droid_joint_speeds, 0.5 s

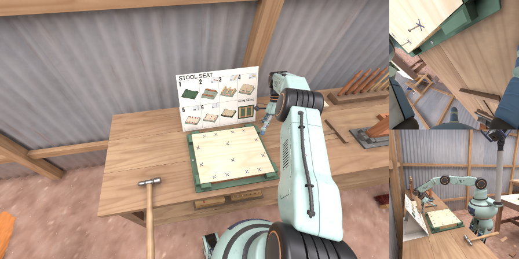R joints 25 75 40 -12 93 38, 470 -291 843, -58 1 -82, 40 -87 -29, 142, tips 0 -109 127, 96 57 127, -95 55 129. Torso joints 309. Base. Head -10 54. Camera 41 198 1551, 58 -10 -81, -17 -99 0

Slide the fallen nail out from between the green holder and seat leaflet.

[0.10, 0.22, -0.46, -0.05, 0.21, -0.14, 0.00, 0.000, 0.000, 0.000, -0.003, -0.001, 0.001, 0.000, 0.000, 0.000, 0.000, 0.000, 0.000, 0.000, 0.00, 0.00]
